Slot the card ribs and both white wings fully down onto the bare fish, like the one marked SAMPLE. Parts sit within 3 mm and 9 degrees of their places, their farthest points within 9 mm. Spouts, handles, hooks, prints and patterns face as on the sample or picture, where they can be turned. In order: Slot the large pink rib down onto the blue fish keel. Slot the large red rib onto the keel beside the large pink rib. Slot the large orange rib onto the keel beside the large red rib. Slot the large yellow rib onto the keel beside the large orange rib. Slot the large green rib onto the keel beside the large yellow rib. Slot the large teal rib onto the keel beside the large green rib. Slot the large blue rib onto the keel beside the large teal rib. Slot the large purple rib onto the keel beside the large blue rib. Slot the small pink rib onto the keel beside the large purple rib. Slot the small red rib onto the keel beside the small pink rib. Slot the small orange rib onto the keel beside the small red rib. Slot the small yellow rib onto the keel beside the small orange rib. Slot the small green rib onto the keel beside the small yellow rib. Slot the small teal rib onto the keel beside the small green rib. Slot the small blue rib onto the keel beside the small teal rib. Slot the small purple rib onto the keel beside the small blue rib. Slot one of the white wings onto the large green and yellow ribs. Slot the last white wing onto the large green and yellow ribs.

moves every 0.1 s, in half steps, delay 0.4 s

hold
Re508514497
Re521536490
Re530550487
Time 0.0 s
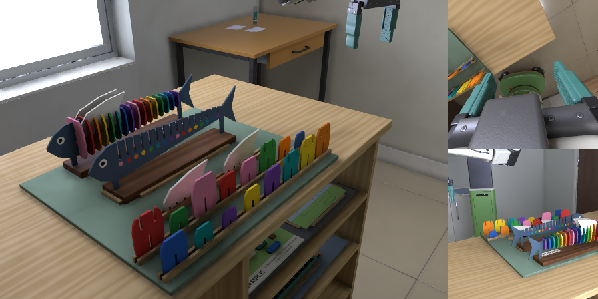C528 R580563489500600500589500546094e526516427

Re534552488
Re535550490
Re535544490
hold
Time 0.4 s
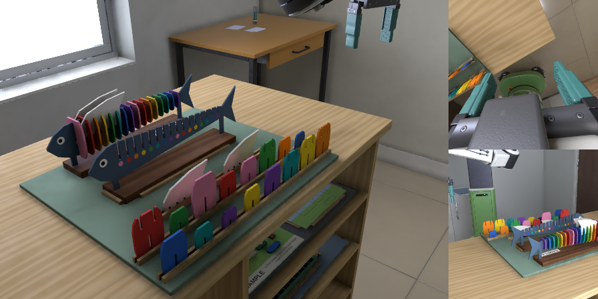C528 R580563489500600500589500546094e528519426

hold
hold
R491500491500506500500e487492493
R480502480500514500500e468478480
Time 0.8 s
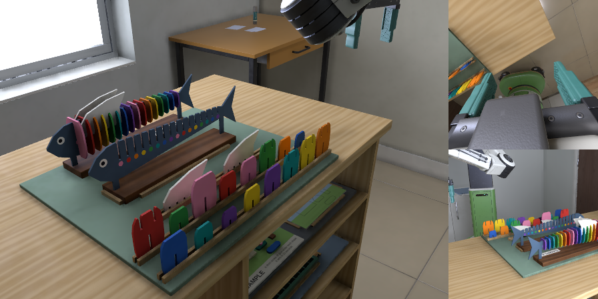C528 R580563489500600500589500546094e536530424

R465504466500520500500e448462464
R451506452500524500500e435450447
R436510439500526500500e425436430
R429512432500526500460e431438416
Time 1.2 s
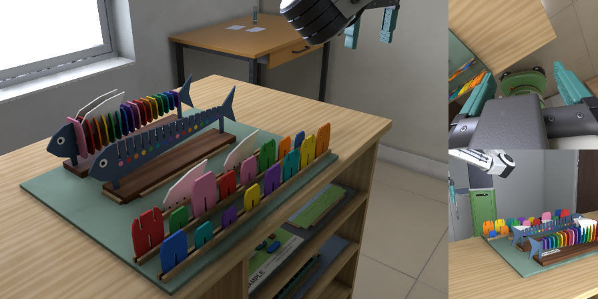C528 R579563487500600500590500543094e535530423

R425514428498524500460e452458404
R425516428498524500460e469474396
R425518428500526500500e479478393
R425520428500526500460e485476396
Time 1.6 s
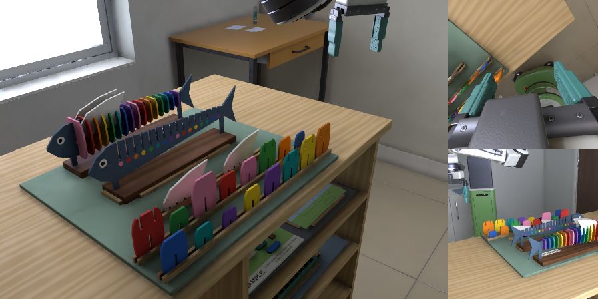C528 R567565476500600500597500526094e522520412

R425520428498526500460e491474398
R425520428498526500460e497470401
R425520428500526500460e502468406
R425520428500526500465e508468410
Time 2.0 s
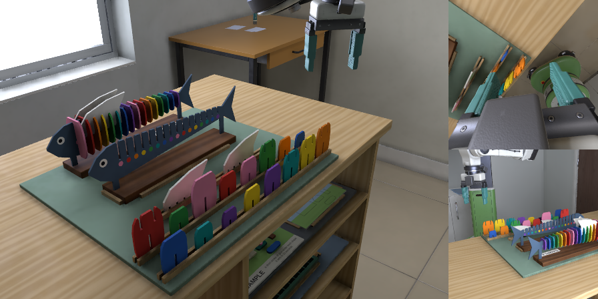C528 R551569460500600500600500507077e514512389

R425522428500526500500e511466417
R423522427500526500500e514466423
R423520427500526500500e518472429
R425518428500524500500e519472438
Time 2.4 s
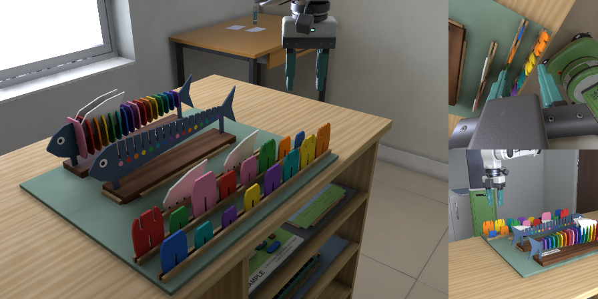C528 R535574445500600500599500488041e513506368

R425518428500526502500e520474444
R425518428500526502500
R425516430500526500500
R427514432500526500500
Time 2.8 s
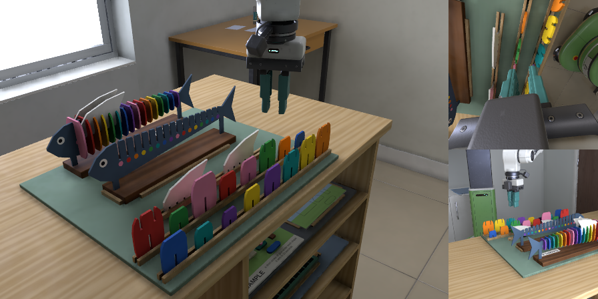C528 R518578429500600500595500469020e517499350

R434510437500526500500
R444508446500526500500
R460506461500522502500
R475504475500516502500
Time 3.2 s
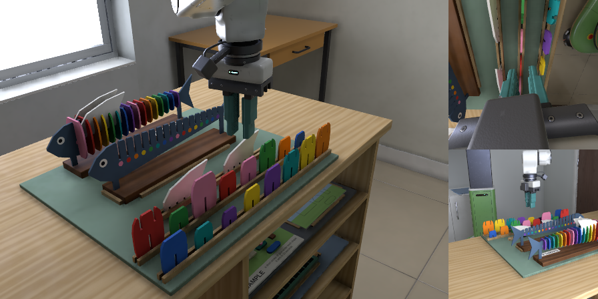C528 R504582415500600500588500453020e521494339

R487500487500508500500
hold
hold
hold
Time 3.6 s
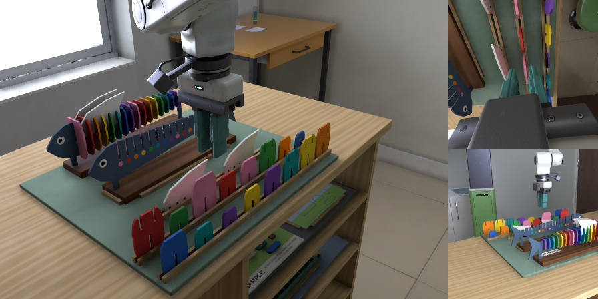C528 R491584403500600500578500437020e524492334

hold
R502510500
R504520500500502500500
R504530500e497512510
R504536498
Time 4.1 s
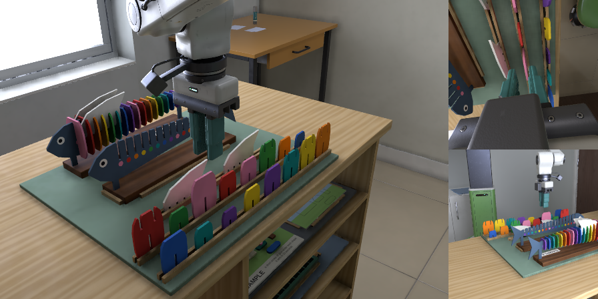C528 R490584402500600500576500435020e524492334

R502536500
R500534500500500500480
R500522500
R500512500
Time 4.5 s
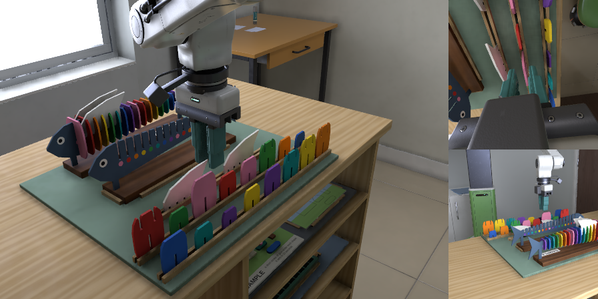C528 R491588402500600500576500435020e524494335

R500504500
hold
hold
hold
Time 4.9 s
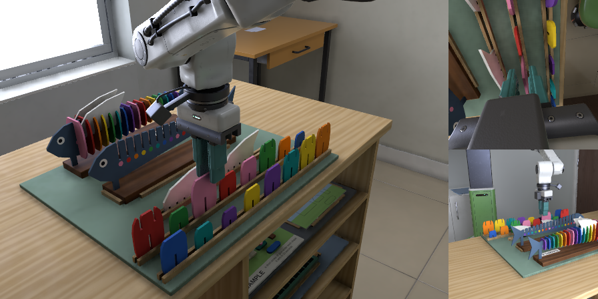C528 R491595402500600500576500435020e524498336

hold
hold
R500484500
R500466500500498500500
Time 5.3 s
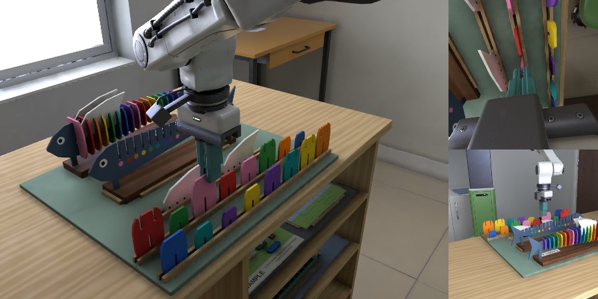C528 R491596402500600500576500435003e524498336

R498444500500492500500
R494426501500484500500
R487416505500474500500
R481416510500466500500e488454499
R474424513500464500500
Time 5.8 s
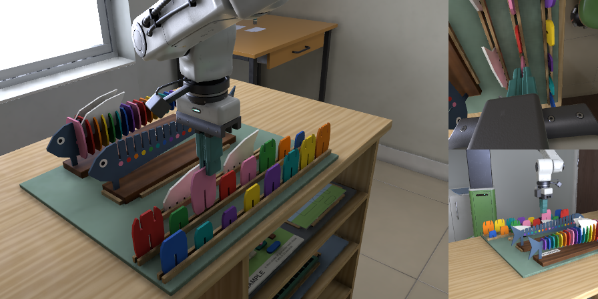C528 R491591402500600500576500436003e524496335

R468438515500464500500
R462462514500462500500
R458482518500462500500
R453496521500462500500
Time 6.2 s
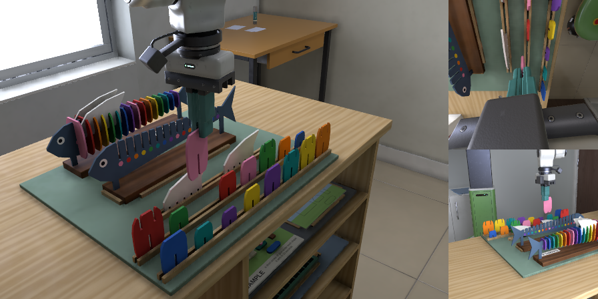C528 R488573403500600500588501453003e523488333

R451498521500462500500
R451498521500464500500e478500538
R449498523500464502500
R449498521500462502500
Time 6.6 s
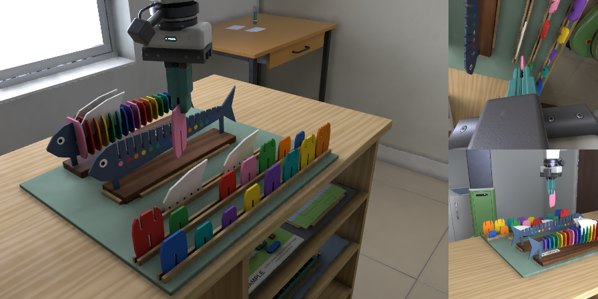C528 R479566407500600500598500480003e520484337

R449498521500462500500
R449500521500464500500
R451500523500464500500
R454498519500462502500
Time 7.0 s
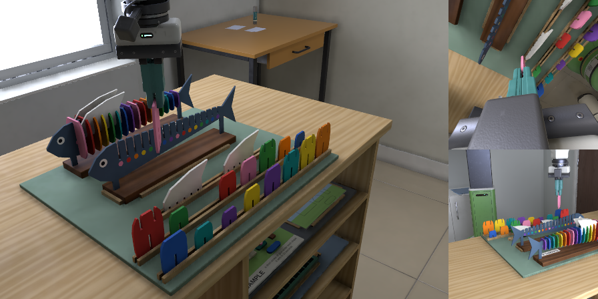C528 R468566411500600500600500508003e515485345

R456498519500462502500
R460498518500464502500e488498541
R464498516500464500500e490496539
R470498513500462500500e492498533
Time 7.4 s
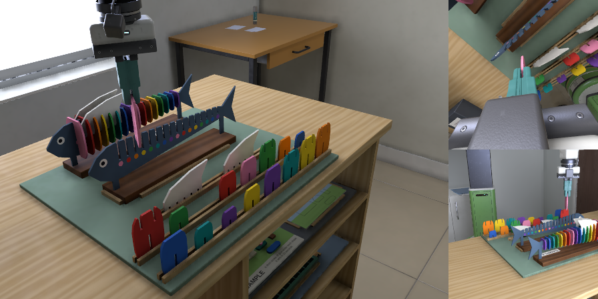C528 R457566416501600500594499535003e511487355

R477500510500464500500
R483498506500470502500
R489498505500476502500
R496500502
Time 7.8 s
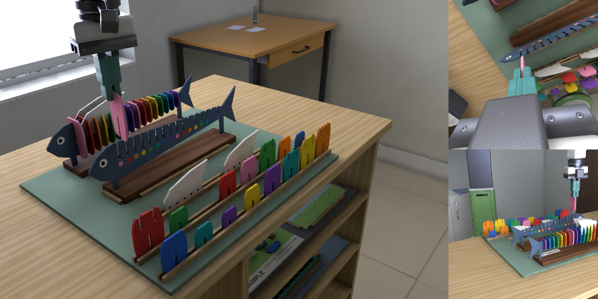C528 R449565419500600500580500560003e508487364

R500500500500496500500
hold
hold
hold
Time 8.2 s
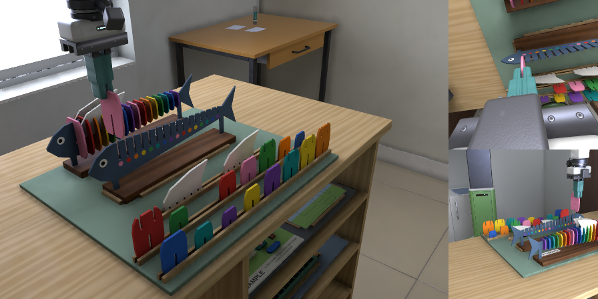C528 R446565421499600500566500575003e507488369

R500506500
R500514500502500498500
R500520500
R500522500
R500526500
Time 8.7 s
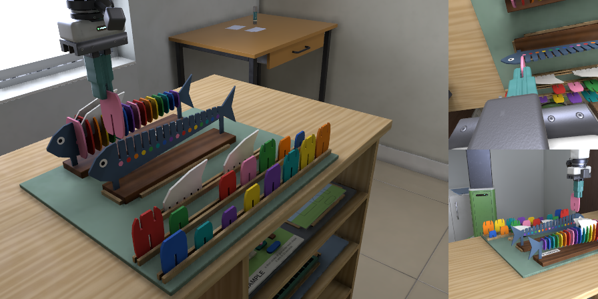C528 R446565421499600500565500576003e507488369

R500532500
R500538500
R500540500
R502540500
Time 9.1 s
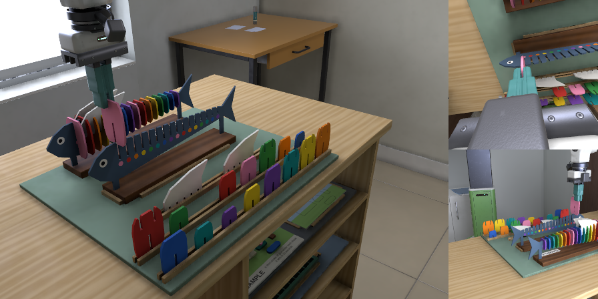C528 R445570421500600501565499576003e508490370

R502540498
R502540500
R500538500
R500534500e502512514
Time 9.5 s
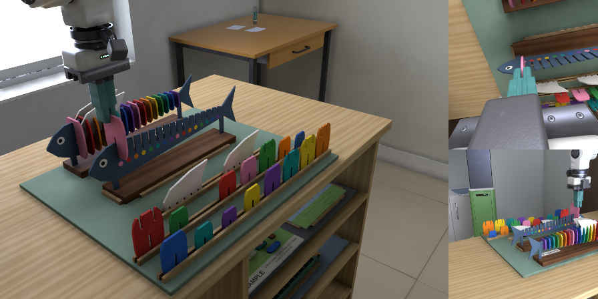C528 R445577421501600501565499576003e508494372

R502528500
R502522500
R500516500
R500510500
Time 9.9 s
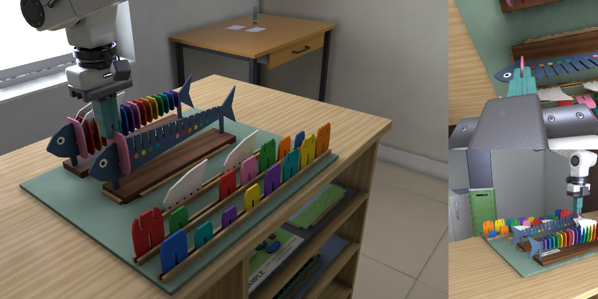C528 R445585421501600501565499576003e509499375

hold
hold
hold
hold
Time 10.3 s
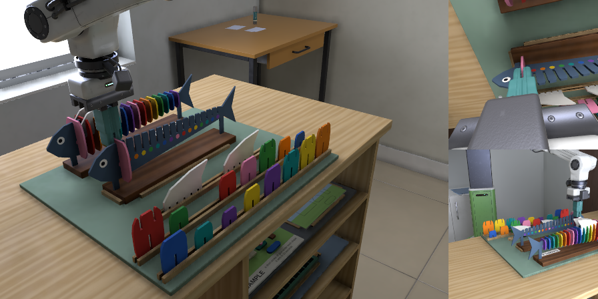C528 R446588421501600501565499576003e509500377

R502504500
R502500500500502502510
R502500500500500500507
R502500500500500500500
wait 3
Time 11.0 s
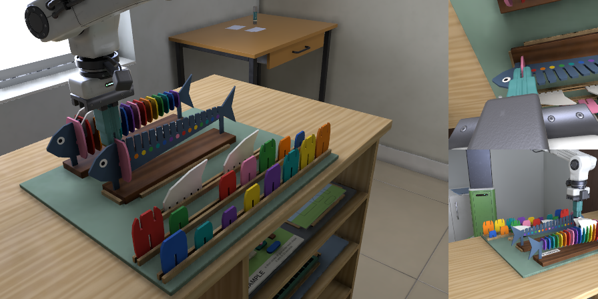C528 R446588421500600500566500575003e509500377

hold
hold
hold
R500486500
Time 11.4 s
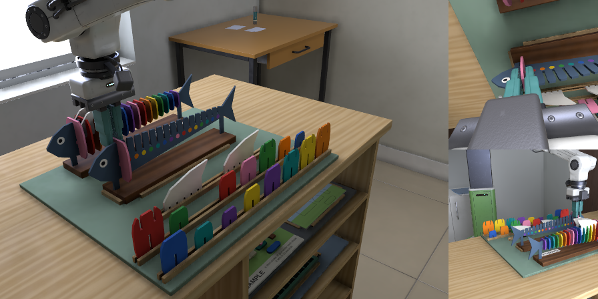C528 R446588421500600501566500575010e509500377

R500472500
R500462498500506500500
R504460496500514500510
R507472489500524500500
R510490483500532500500
R515498475500536500500
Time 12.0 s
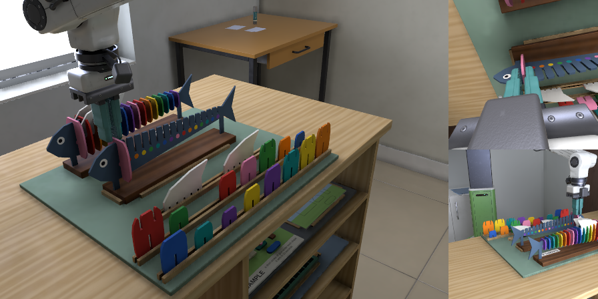C528 R446584421500600501566500575010e509499375

R519498470500538500500e506492460
R520500462500538500500e509490455
R522500460500538500500
R527500457500538500500
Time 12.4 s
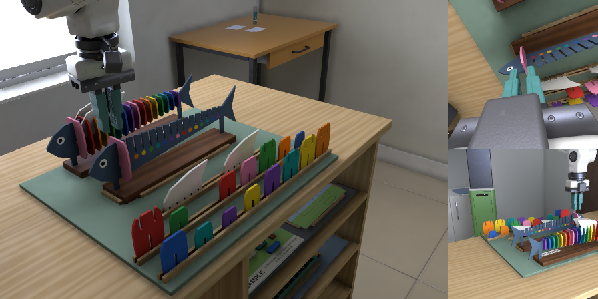C528 R447580418500600500579500561018e509496370

R529500455500538500500
R527504453500538498500
R527506453500538498500
R529510451500538500500
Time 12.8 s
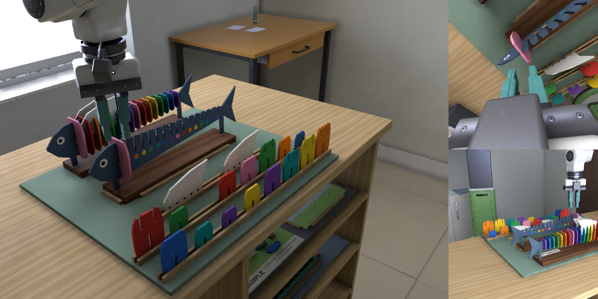C528 R452579410499600500593500535020e511495360

R529514451500536500500e523496454
R527516453500536500500
R527516453500538500500
R527518455498538500500
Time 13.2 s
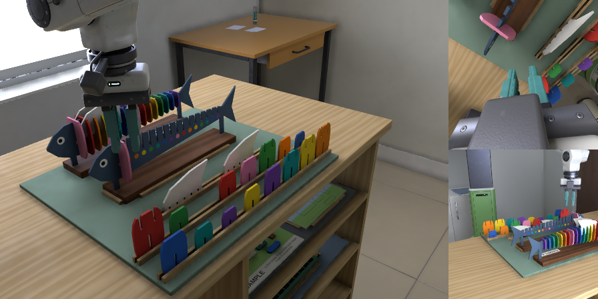C528 R457580401500600501599500511020e516495349

R527520457498538500500
R522520462500538500500
R520516466500536500500
R517514472500536500500
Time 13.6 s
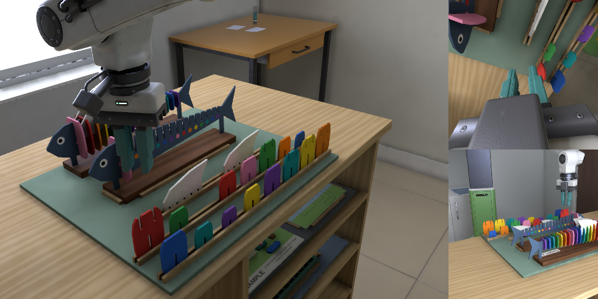C528 R464584389500600501598500479020e521495339

R515512477500536500500e510496485
R510508483500532500500
R505504488500524500500
R503502494500512500500
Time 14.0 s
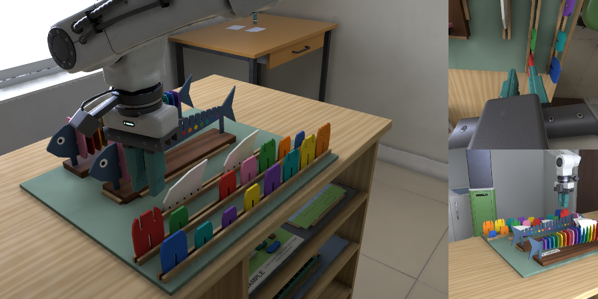C528 R469588382500600500588500453020e526496333

hold
hold
hold
hold
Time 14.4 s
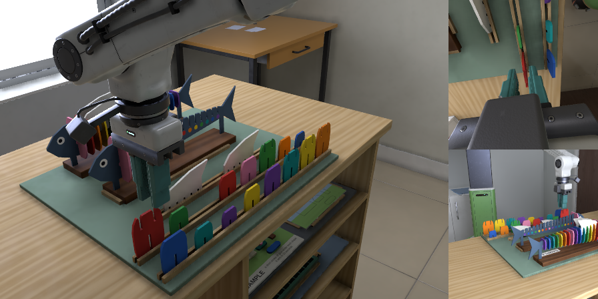C528 R471590378500600500576500435020e528496330

R502508502
R502518502
R500524500
R498524498500500500480
R500518500
R502510500
R500504498
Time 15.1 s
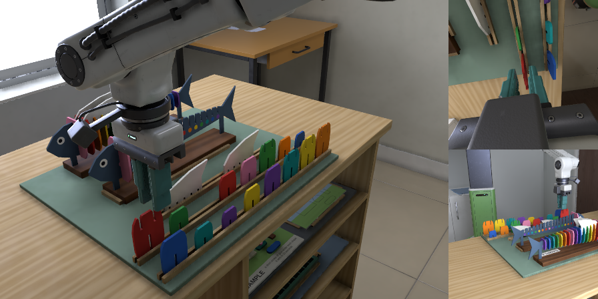C528 R471592378500600500576500435020e528497331

hold
hold
hold
hold
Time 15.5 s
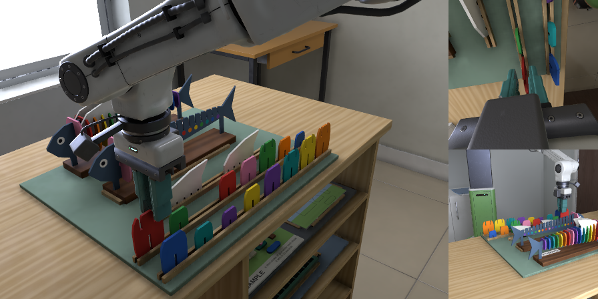C528 R471596378500600500576500435020e528500332

hold
R500484500
R500466502
R500444504500492500500
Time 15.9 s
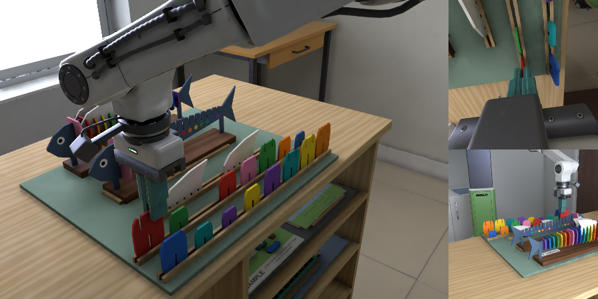C528 R471596378500600500576500435003e528500332

R497426508500484500500e496454485
R493414511500474500500e489448491
R492414519500466498500e488452497
R489416529500464498500e483456506
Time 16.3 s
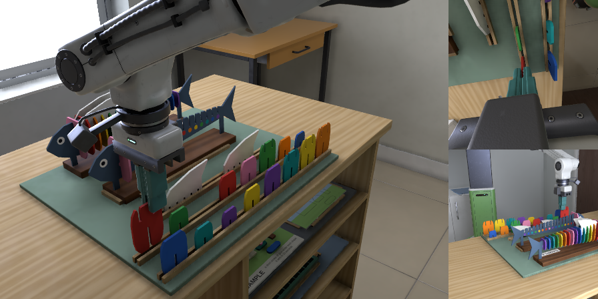C528 R471591378500600500576500435003e528498331

R484420535500464500500e481456512
R482440540500462500500
R479462542500462500500
R477482546500462500500
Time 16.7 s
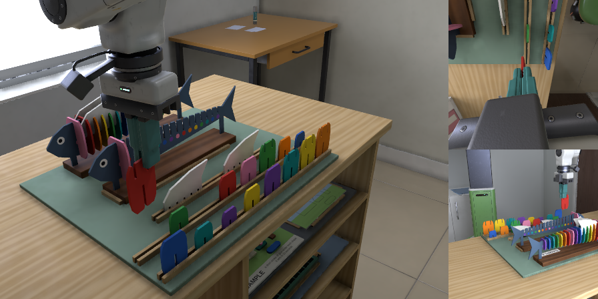C528 R469573382500600500588500453003e527488329

R477494550500464500500
R476500552500464500500
R475500550500462500500
R475500550500462500500e475500548
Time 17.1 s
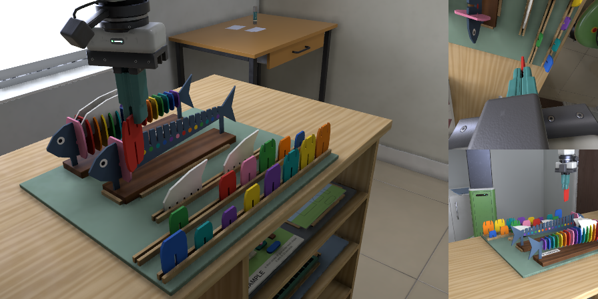C528 R465562390500600500598500479003e522481333

R476500552500462502500
R476498552500464502500
R477498550500464500500
R477500548500462500500
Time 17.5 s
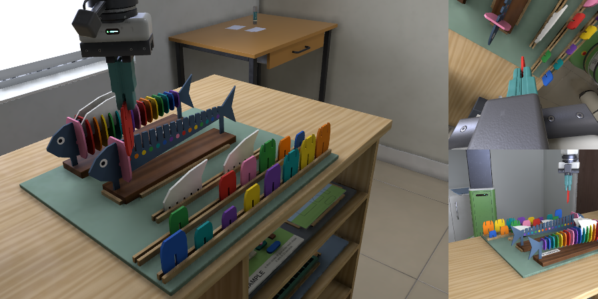C528 R460562401500600500600500508003e516483343

R479500546500462500500
R482498540500464502500
R482500536500464502500e488498541
R485508531500462500500e492504537
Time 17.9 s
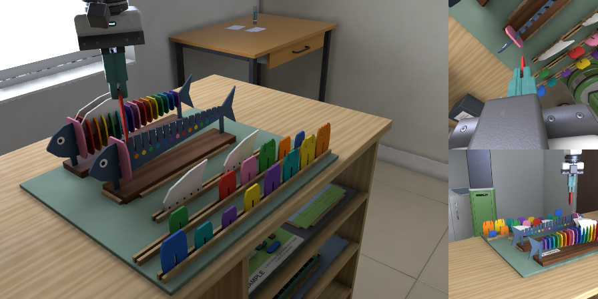C528 R454561412500600500594500535003e511483354

R487516525502464500500e492510533
R492520515500470500500
R497520510500476500500
R500512504
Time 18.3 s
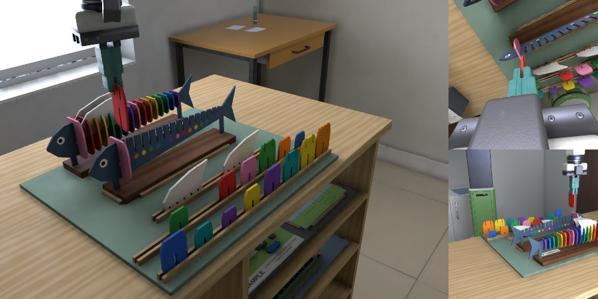C528 R450562421500600499580500560003e508484364

hold
R500498500500500500500
hold
hold
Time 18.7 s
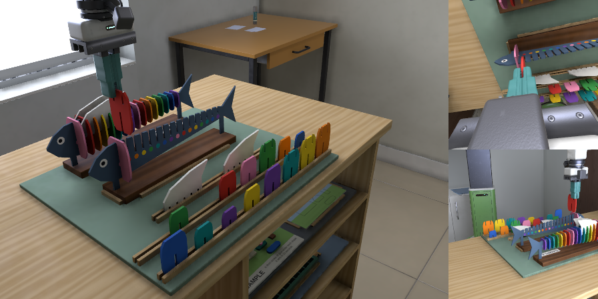C528 R449566424500600500566500575003e507487369

hold
R500506500
R502514500
R502518500
R500522500
R500528500
R500532500
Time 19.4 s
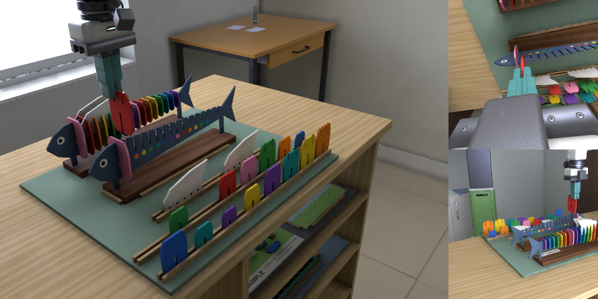C528 R448567424500600500566500576003e507487370

R500536500
R502538498
R502538498
R502538500
